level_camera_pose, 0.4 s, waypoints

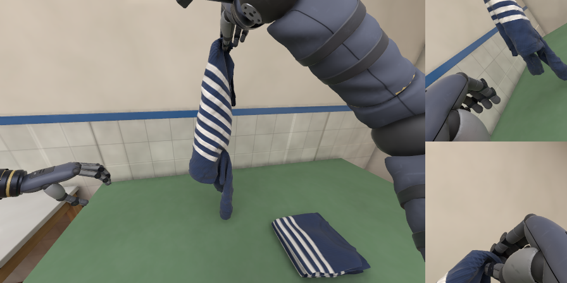R 33 -92 435, -7 52 85, -3 -85 52, 0, tips 15 40 125, 20 57 127, 3 54 126, -13 47 122, -27 49 109. L -342 293 324, 42 85 34, -65 53 -55, 60, tips 15 -9 124, 21 -84 126, 4 -85 125, -12 -85 122, -28 -87 109. Head -6 23. Camera 556, 0 39 92, 100 0 0
R508477359493552585497415552000t500500500i500500500m500500500r500500500l500500500 L414573331542585534435553445060t500500500i500500500m500500500r500500500l500500500 E500500

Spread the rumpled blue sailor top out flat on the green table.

R512477354507554584506416554000t504536482i499478490m501489494 L413573331535587535440550438060t500501500m500499500
